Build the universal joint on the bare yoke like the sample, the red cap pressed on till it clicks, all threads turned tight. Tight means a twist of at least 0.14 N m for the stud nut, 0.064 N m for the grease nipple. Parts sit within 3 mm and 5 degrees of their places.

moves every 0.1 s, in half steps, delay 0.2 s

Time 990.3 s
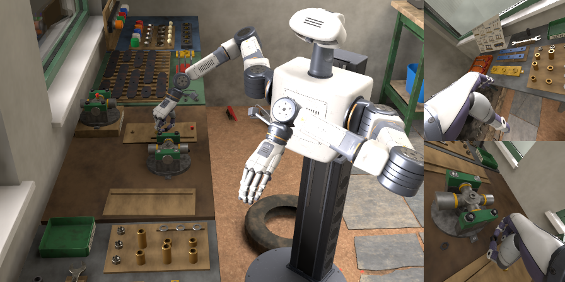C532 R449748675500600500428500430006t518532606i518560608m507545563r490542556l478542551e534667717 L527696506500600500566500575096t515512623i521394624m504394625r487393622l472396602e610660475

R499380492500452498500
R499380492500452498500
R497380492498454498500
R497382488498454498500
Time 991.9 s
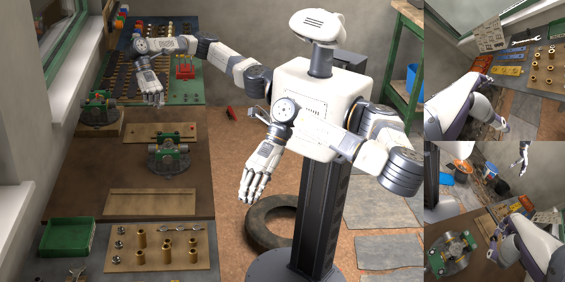C532 R446703631501600501556500417006t518532606i518560608m507545563r490542556l478542551e490667702 L527696506500600500566500575096t515512623i521394624m504394625r487393622l472396602e610660475

R499620488500456500500
R501616488500456502500
R501600490500462502500
R500580494500472500500
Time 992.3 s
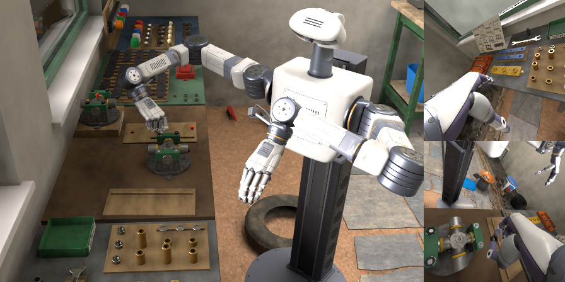C532 R446728628501600500580500440006t518532606i518560608m507545563r490542556l478542551e482669696 L527696506500600500566500575096t515512623i521394624m504394625r487393622l472396602e610660475

R500550498500486500500
R500526498
R500510500
R500502500500500500500
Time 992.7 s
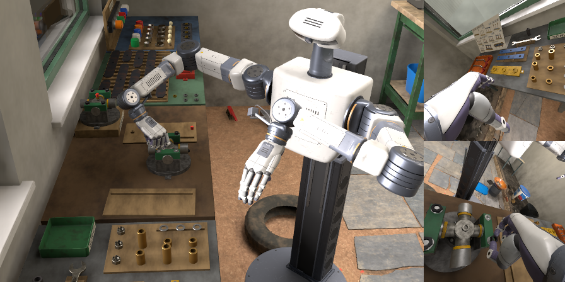C532 R446743627501600501589500454006t518532606i518560608m507545563r490542556l478542551e475672690 L527696506500600500566500575096t515512623i521394624m504394625r487393622l472396602e610660475

hold
hold
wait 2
Rt500506497i502492495r499501500
hold
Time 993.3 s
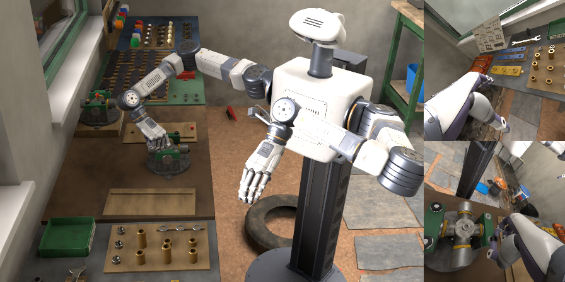C532 R446744627500600501589500454006t518532606i518560608m507545563r490542556l478542551e475673689 L527696506500600500566500575096t515512623i521394624m504394625r487393622l472396602e610660475

hold
R500502500498500498500
R502504500496500496500
R502508500
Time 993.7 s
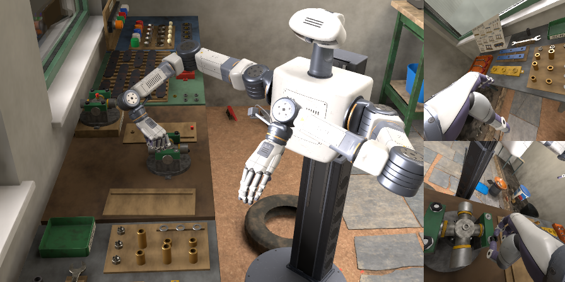C532 R446744627501600500589500454005t518532606i519560608m507545563r489543556l478542551e475673689 L527696506500600500566500575096t515512623i521394624m504394625r487393622l472396602e610660475

R500508500
hold
hold
R500502500500540500500
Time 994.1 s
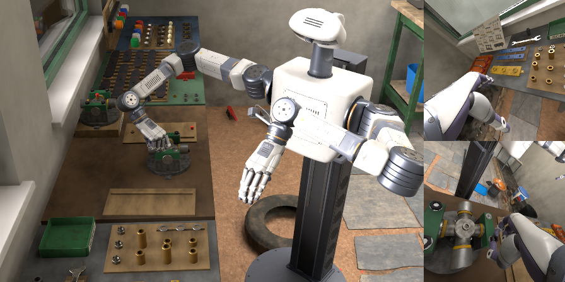C532 R446745627502600499589497454005t518532606i519560607m507545563r489543556l478542551e475673689 L527696506500600500566500575096t515512623i521394624m504394625r487393622l472396602e610660475

R500502500500580500500
R500502502500598500500
R500502502500602500500e564466551
R500502502500602500500
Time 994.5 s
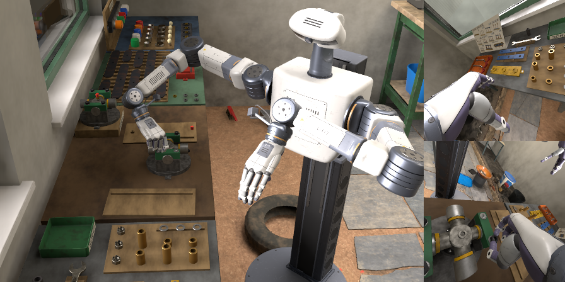C532 R446745627502600498567498426006t518532606i519560607m507545563r489543556l478542551e479670693 L527696506500600500566500575096t515512623i521394624m504394625r487393622l472396602e610660475

R500502500498594500500
R500498500498560500500
R502496498498524500500
hold
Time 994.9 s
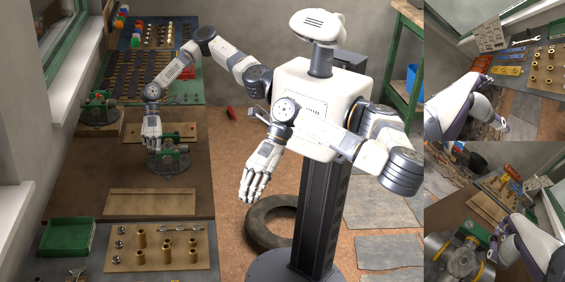C532 R445745627500600497505497400006t517532606i519560607m507545563r489543556l478542551e492662702 L527696507500600500566500575096t515512623i521394624m504394625r487393622l472396602e610660475

hold
hold
R500502498504500500500t501505498i500494497
R502506500506498502500t500502499i500498499
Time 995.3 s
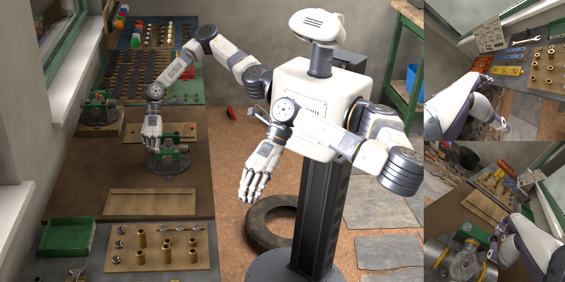C532 R445745627500600497500497400006t517532606i519560608m507545563r489543556l478542551e494661703 L527696507500600500566500575096t515512623i521394624m504394625r487393622l472396602e610660475

R515506509504494502500t500499500i500501500
R523506518502490500500t500498500i501502500
R489502515500488500500
R452500502500488500500
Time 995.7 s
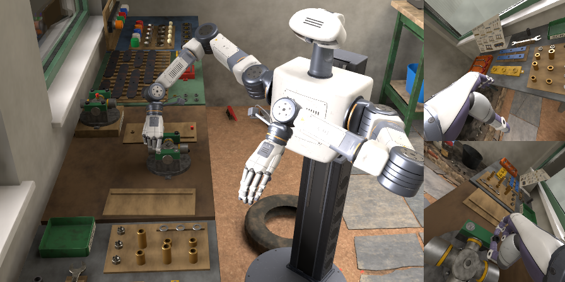C532 R447745628500600499503500400007t517532606i518562608m507545563r489543556l478542551e494660703 L527696506500600500566500575096t515512623i521394624m504394625r487393622l472396602e610660475

R452500478500488500500
R485502465500488500500i500495498
R532500474500488500500i499499500m500499503r500499502l500499501
R560498501500488500500m500499507r500500504l501498505
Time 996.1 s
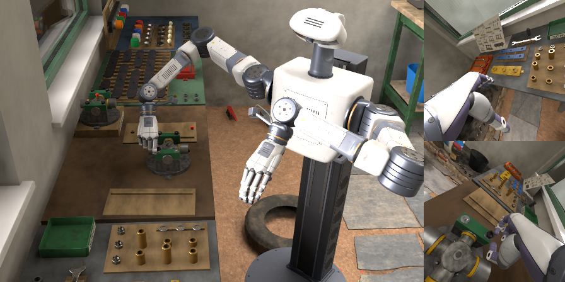C532 R441746626500600499512499401009t517530606i519563608m507545563r489543556l478542551e490663701 L527696506500600500566500575096t515512623i521394624m504394625r487393622l472396602e610660475

R548498526500486500500t502501500m500499507r500498505
R519500534500486498500t506503498r500498504l501499504
R467498517500488500500r500499503
R440502491500488500500m500500502l500500502
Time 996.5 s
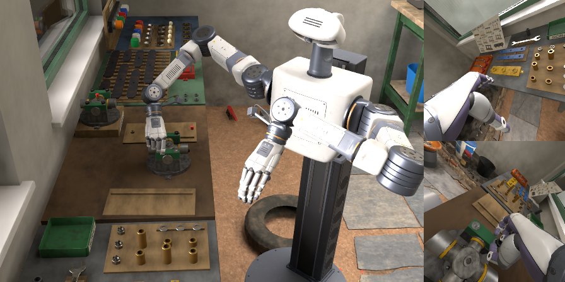C532 R449746628500600499521499402009t517530607i518562608m507544570r490541561l478540556e492662702 L527696507500600500566500575096t515512623i521394624m504394625r487393622l472396602e609660475

R454502468500488500500m500500503r500500502
R493502463502488500500
R537500483500488500500r500500502l501500501
R561498513500488502500
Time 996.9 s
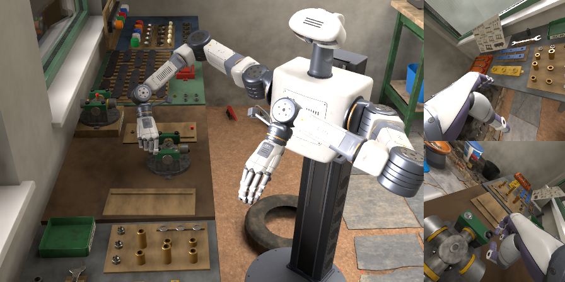C532 R441746625500600499530499405007t518531606i518563608m507544572r490541564l478540558e486666699 L527696506500600500566500575096t515512623i521394624m504394625r487393622l472396602e610660475

R543498535500488500500m500500501r500500501
R515500537500488498500
R467498512500488500500
R443500480500488500500l500499501
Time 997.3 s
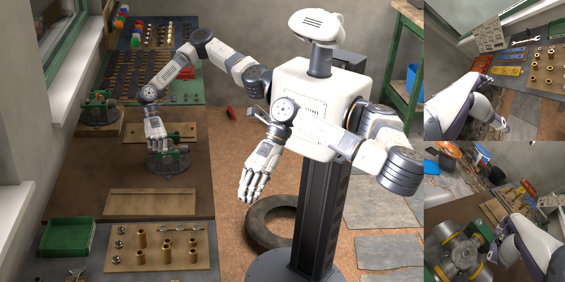C532 R449746629500600499539500408008t517531606i518563608m507544574r490541565l479540559e489664701 L527696507500600500566500575096t515512623i521394624m504394625r487393622l472396602e609660475

R461502461500488500500
R499504464502488500500
R541500491500488500500r500500501
R558498523500488500500
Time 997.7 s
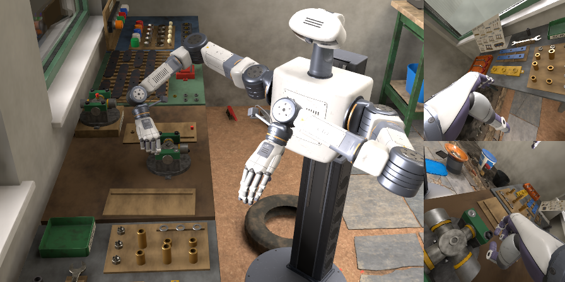C532 R442746625500600499547500412007t518531606i518563608m507544574r490541565l479539560e483668696 L527696506500600500566500575096t515512623i521394624m504394625r487393622l472396602e610660475

R537498541500488500500
R507500537500486498500
R463498505500488500500t502501499
R448502470500488500500
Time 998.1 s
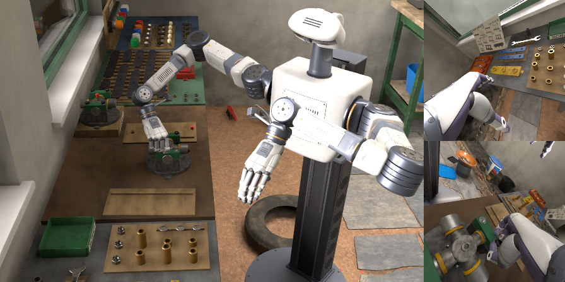C532 R449746629500600500555500416008t517531606i518563608m507544574r490541566l479539560e486666699 L527696507500600500566500575096t515512623i521394624m504394625r487393622l472396602e609660475

R469502456500488500500
R505502464502488500500t500500501
R540500499500488500500
R554498532500488500500
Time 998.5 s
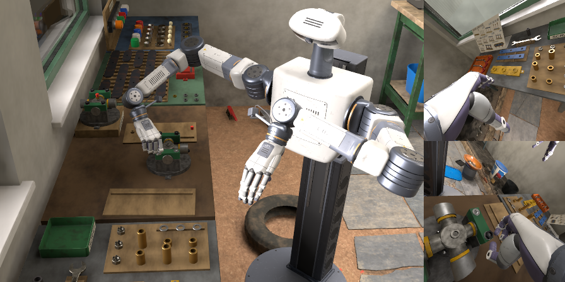C532 R442746624500600500562500422008t518531606i518563608m507544574r490541566l479539560e479670694 L527696506500600500566500575096t515512623i521394624m504394625r487393622l472396602e610660475

R527498546500488500500t501501499
R495500536500488498500
R462500497500488500500
R453502462500488500500
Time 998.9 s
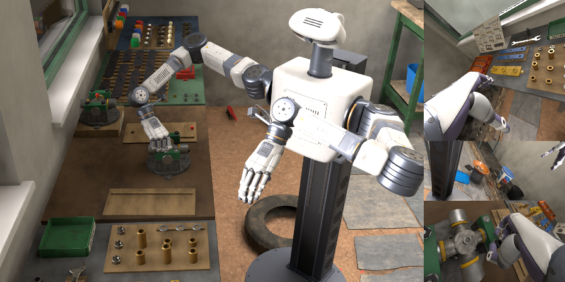C532 R448745630500600500569500428008t517530607i518563608m507544574r490541566l479539560e482667696 L527696507500600500566500575096t515512623i521394624m504394625r487393622l472396602e609660475

R478502450500488502500
R513502465500488500500
R542500505500488500500
R545496542500488500500
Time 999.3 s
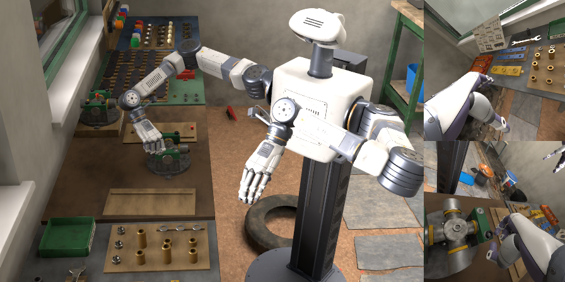C532 R443746623500600500576500435008t518531606i518563608m507544574r490541566l479539560e476672691 L527696506500600500566500575096t515512623i521394624m504394625r487393622l472396602e610660475

R518498552500488500500
R491502535500488498500t506503498
R464500493500488500500
R459500455502486500500
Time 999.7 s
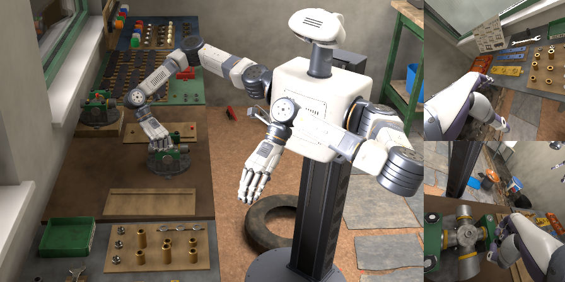C532 R448746630500600499581500442008t517530607i518563608m507544574r490541566l479539560e479669694 L527696507500600500566500575096t515512623i521394624m504394625r487393622l472396602e609660475

R486502447502488500500t499500500
R519502467502488500500
R541500511500488500500
R538498549498488500500
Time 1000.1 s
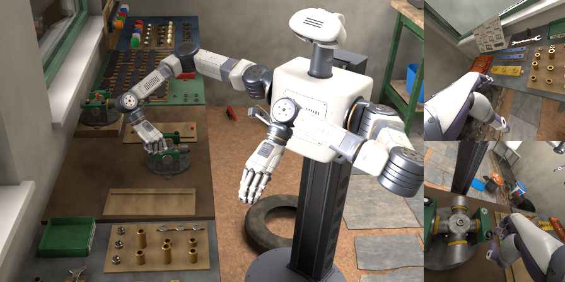C532 R444746623500600500586500450007t518531606i518563608m507544574r490541566l479539560e474674688 L527696506500600500566500575096t515512623i521394624m504394625r487393622l472396602e610660475

R508500547500488500500t502500500
R486504527502488498500t507502499
R480502494500488500500t504502499
R494502475500488500500t501501500
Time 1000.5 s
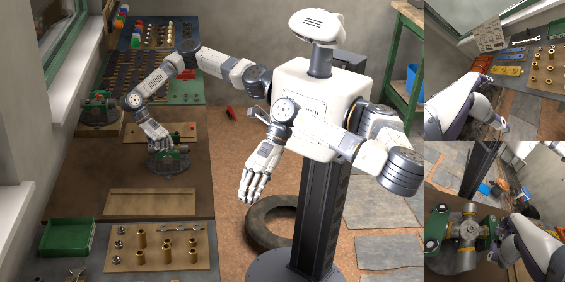C532 R447746630500600500591500458009t517530607i518563608m507544574r490541566l479539560e476671691 L527696507500600500566500575096t515512623i521394624m504394625r487393622l472396602e610660475

R502500478t499500500
hold
hold
hold
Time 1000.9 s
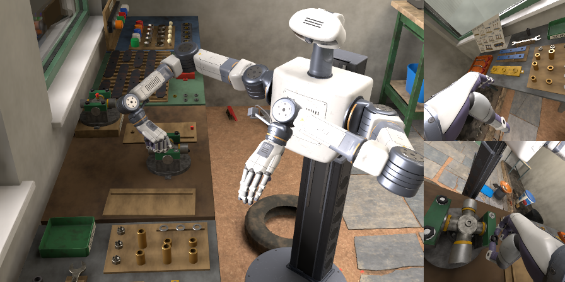C532 R446746626500600500593500463009t518530607i518563608m507544574r490541566l479539560e474673688 L527696506500600500566500575096t515512623i521394624m504394625r487393622l472396602e610660475

R497498518t500501499
R490498527
R482498497
R479500456
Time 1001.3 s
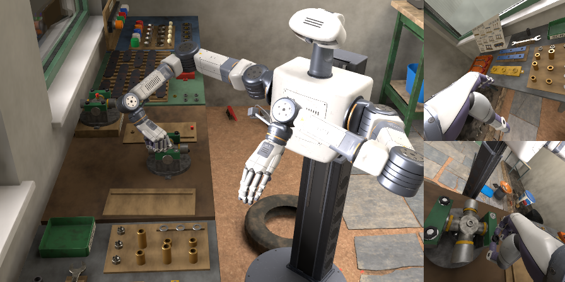C532 R445746629500600500593500463009t517531606i518564608m507544574r490541566l479539560e474673688 L527696506500600500566500575096t515512623i521394624m504394625r487393622l472396602e610660475

R498500450
R522502472500500500500i500496498
R537500517
R532498553i499500500
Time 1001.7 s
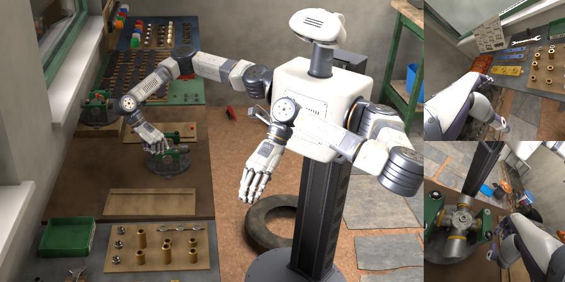C532 R444746622500600500593500464008t518531606i518563608m507544574r490541566l479539560e471675685 L527696506500600500566500575096t515512623i521394624m504394625r487393622l472396602e610660475

R502498552i500501500
R479502535t507503498
R467500485
R472500448
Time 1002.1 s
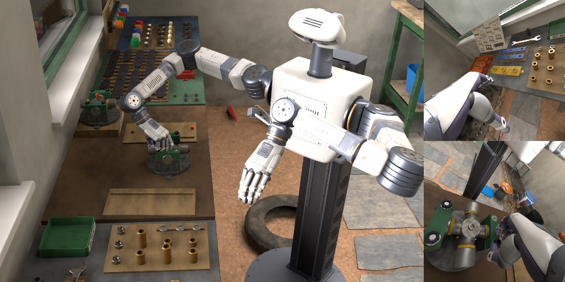C532 R447746630500600500593500464009t517530607i518563608m507544574r490541566l479539560e475672690 L527696506500600500566500575096t515512623i521394624m504394625r487393622l472396602e610660475

R494500441t500500501i500498500
R524502470i500496499
R539500519
R530498554
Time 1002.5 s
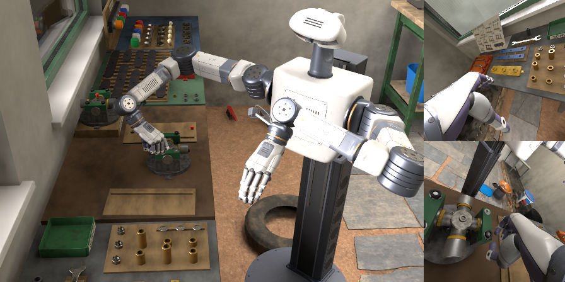C532 R444746622500600500593500464008t518531606i518564608m507544574r490541566l479539560e471675685 L527696506500600500566500575096t515512623i521394624m504394625r487393622l472396602e610660475

R502498552t501501499
R479502533t506504497
R465500485t503503498
R470500448t501501500
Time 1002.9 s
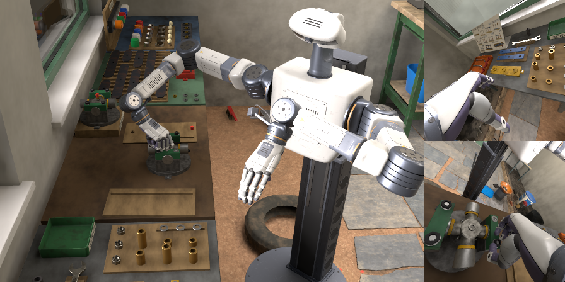C532 R447746630500600500593500464009t517530607i518563608m507544574r490541566l479539560e475671690 L527696507500600500566500575096t515512623i521394624m504394625r487393622l472396602e610660475

R494500441
R522502470
R537500519t499500500
R532498555e533478539 Le500498500
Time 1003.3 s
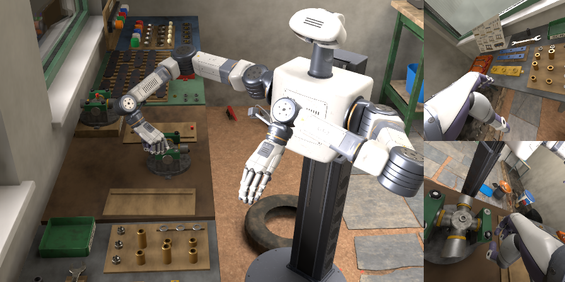C532 R444746622500600500593500464007t518531606i518563608m507544574r490541566l479539560e471675685 L527696506500600500566500575096t515512623i521394624m504394625r487393622l472396602e610660475

R502500554t502500500
R479502535t508502498
R469500488t505502498
R472498448t501501499
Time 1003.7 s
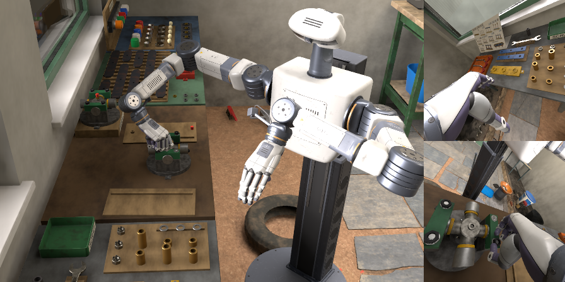C532 R447746630500600500593500464009t516530607i518563608m507544574r490541566l479539560e475672690 L527696506500600500566500575096t515512623i521394624m504394625r487393622l472396602e610660475

R495498439
R521502467t499500500
R535502517i500499500
R530498554
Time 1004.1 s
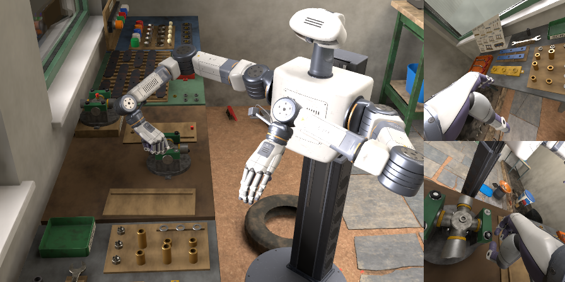C532 R445746622500600500593500464007t518531606i518563608m507544574r490541566l479539560e471675685 L527696506500600500566500575096t515512623i521394624m504394625r487393622l472396602e610660475

R504498554
R479502539
R469502488t506502498
R472500448t501501500
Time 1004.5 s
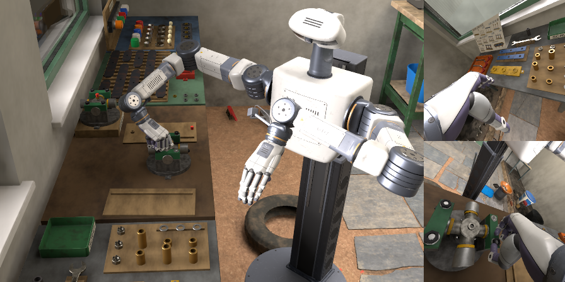C532 R447746630500600500593500464009t516530607i518563608m507544574r490541566l479539560e475672690 L527696506500600500566500575096t515512623i521394624m504394625r487393622l472396602e610660475

R495500439
R521502467t499500500
R535500517
R530498554
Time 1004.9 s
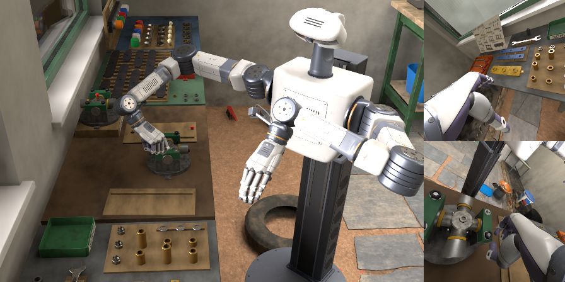C532 R445746622500600500593500464008t518531606i518563608m507544574r490541566l479539560e471675685 L527696506500600500566500575096t515512623i521394624m504394625r487393622l472396602e610660475

R504500554
R479502537
R465500485t505503499
R472500448t501501500
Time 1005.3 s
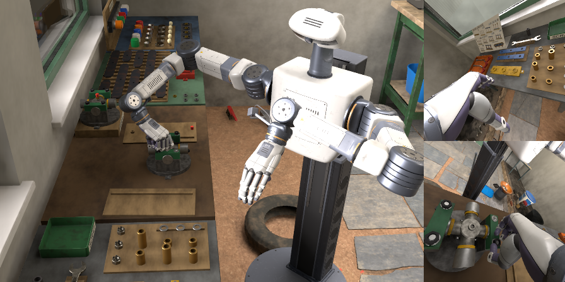C532 R447746630500600500593500464009t516530607i518563608m507544574r490541566l479539560e475672690 L527696506500600500566500575096t515512623i521394624m504394625r487393622l472396602e610660475

R495500439
R523502468
R537502517
R530498554
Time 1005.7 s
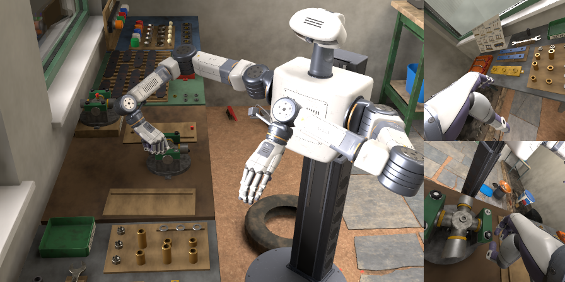C532 R445746622500600500593500464008t518531606i518563608m507544574r490541566l479539560e471675685 L527696506500600500566500575096t515512623i521394624m504394625r487393622l472396602e610660475

R502500550t502500500
R477504534t508501499
R485506507t510502498
R498502480t505501499
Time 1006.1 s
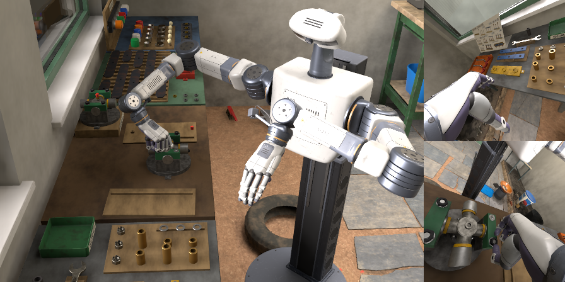C532 R447746628500600500593500464009t512530608i518563608m507544574r490541566l479539560e475672689 L527696506500600500566500575096t515512623i521394624m504394625r487393622l472396602e610660475

R502500476t502500500
hold
hold
Rt499501500
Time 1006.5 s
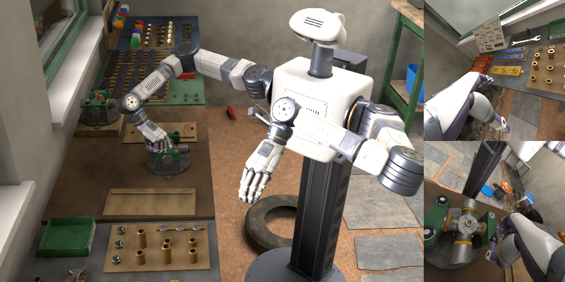C532 R446746626500600500593500464009t519530606i518563608m507544574r490541566l479539560e473673688 L527696506500600500566500575096t515512623i521394624m504394625r487393622l472396602e610660475

Rt499501500
hold
R500502500500514500500i501495500
R500502502500540500500
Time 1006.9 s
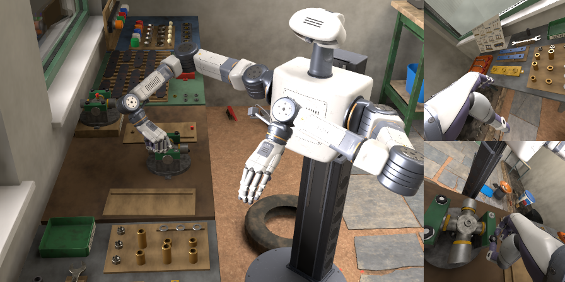C532 R446746626500600500593500464008t517530607i518563608m507544574r490541566l479539560e473674687 L527696507500600500566500575096t515512623i521394624m504394625r487393622l472396602e610660475

R500502504500560500500i500495500
R500500504500568500500t501506498i500496498r500500499e535482537
R500500502500554500500t503515493i502488493m500500497r500500497l501501498
R500502500498526500500t504524486i504481486l501500497
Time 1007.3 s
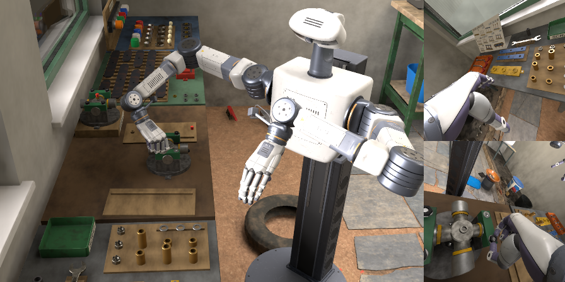C532 R446746626500600500577500437007t516530607i518560608m507544574r490541566l479539560e477671691 L527696506500600500566500575096t515512623i521394624m504394625r487393622l472396602e610660475

R500502500t505525484i505479484m500500497r500500497l501500497
Rt505526484i505477484m500500497r500500497l501500497
R502502500500512500500m500500497r500500497
R500502500500534500500t505526483m500500497r500500497l500500498
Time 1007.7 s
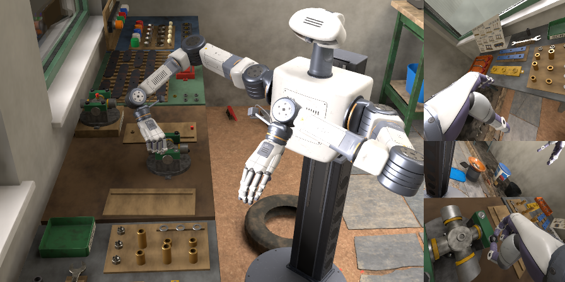C532 R445746627500600500565500424006t516531607i518560608m507544570r490540563l479539557e481669695 L527696506500600500566500575096t515512623i521394624m504394625r487393622l472396602e610660475

R500502500500548500500m500500497r500501497l500500498
R500502500500554500500
R500502500500554500500t508526483m500500497r500501497l500501498
R500502500498556500500
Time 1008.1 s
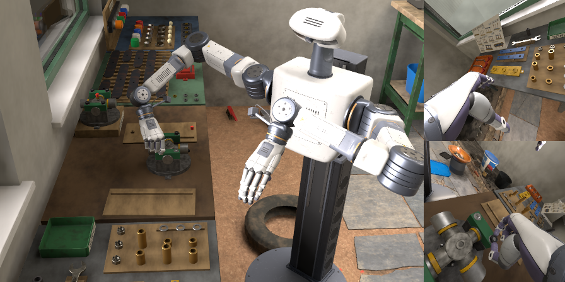C532 R445746627499600500544500410006t513532607i519560609m507544566r490541559l479539554e484667698 L527696507500600500566500575096t515512623i521394624m504394625r487393622l472396602e610660475

R502502500498556500500
R504502502500554498500m500501498r500501499l500501499
R506502500500542498500
hold
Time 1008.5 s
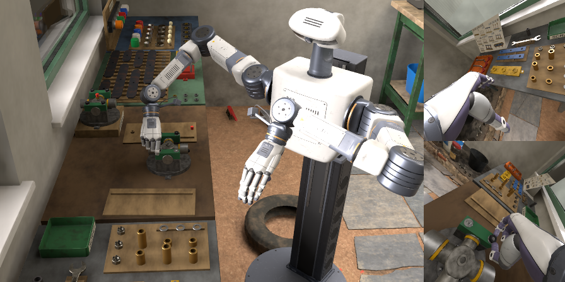C532 R444746627499600500505500400004t512532607i519559608m507544564r490542557l478540552e491662702 L527696506500600500566500575096t515512623i521394624m504394625r487393622l472396602e610660475

R510500499500506500500
R510500499500500500500
hold
hold
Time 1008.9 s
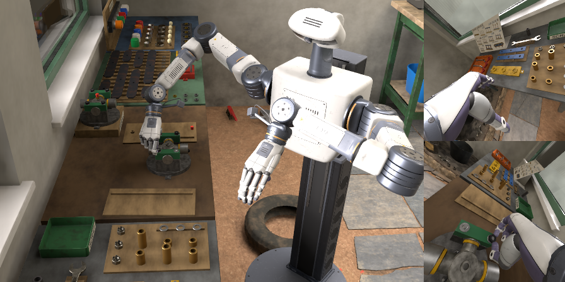C532 R444746627499600500490500401003t512533607i518558608m507545562r490542556l478541551e493659703 L527696507500600500566500575096t515512623i521394624m504394625r487393622l472396602e610660475

Rt506513492i502489493
Rt500499500i500499500
Rt500497500i500502500
Rt500495500i500504500
Rt502493500i499509499m500499503r500499502l500500502
Rt504493500m500499507r500497503l501498503
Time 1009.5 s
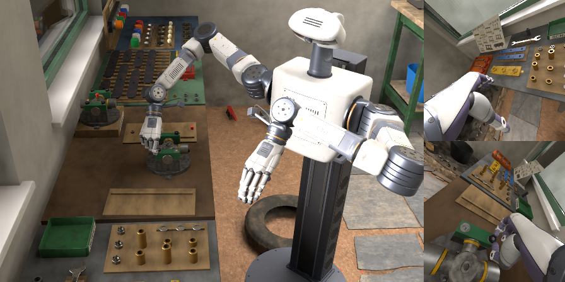C532 R445746627500600500490500400005t511532607i518559609m507545562r490542556l478541551e493659703 L527696506500600500566500575096t515512623i521394624m504394625r487393622l472396602e610659475

Rt505497499i500504499m500498507r500499506l501499505
Rt504501499m499500506r500499504l500499503
Rt502503499i500499500m499500505
Rr500500502l500500502
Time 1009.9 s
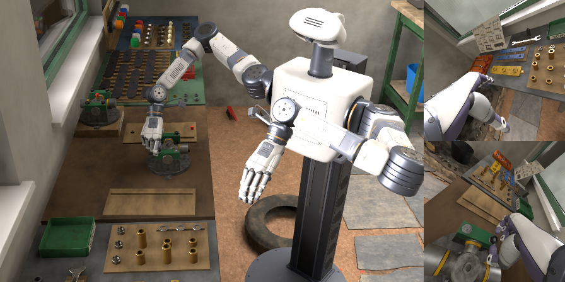C532 R445746627500600500491500400016t515524607i517568607m507543569r490540560l479539555e493659703 L527696506500600500566500575096t515512623i521394624m504394625r487393622l472396602e610660475

Rt500501500r500500502
Rr500500502
Rr500500502l500500502
R500502500500516500500
R500502504500544500500l501500501
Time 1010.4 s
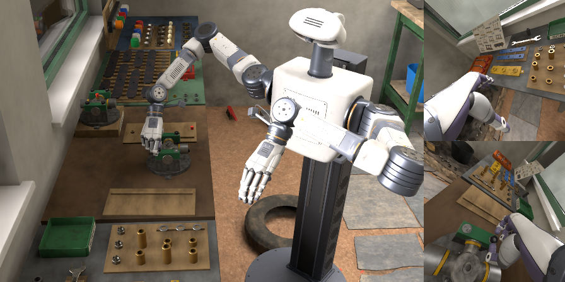C532 R445746627500600500491500400013t517527606i517567607m506543573r490540564l478539558e493659703 L527696506500600500566500575096t515512623i521394624m504394625r487393622l472396602e610660475

R500500504500548500500r500500501
R500498500500526500500
hold
hold
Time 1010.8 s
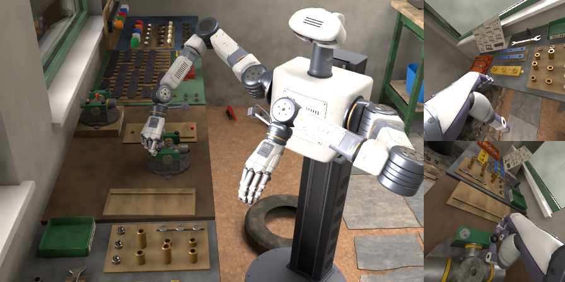C532 R445747628500600500468500405013t517527606i517567607m506543574r490540566l479539559e495653702 L527696506500600500566500575096t515512623i521394624m504394625r487393622l472396602e610659475

R500500502
Rt500505500i500495500
hold
Ri501495500
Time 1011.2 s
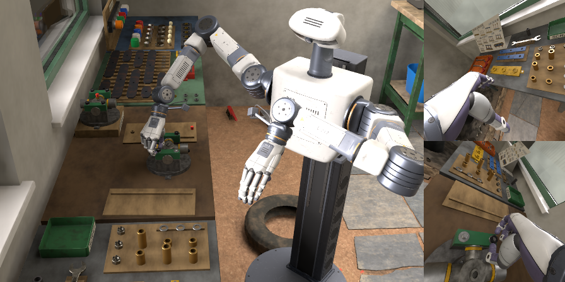C532 R445747627500600500465500406013t517527606i517567607m506543574r490540566l479539559e495652702 L527696506500600500566500575096t515512623i521394624m504394625r487393622l472396602e610660475

Rt501498500i501495500
Ri501495500
Ri500499500
Rt501509496i501493495m500500499r500500499l500500499
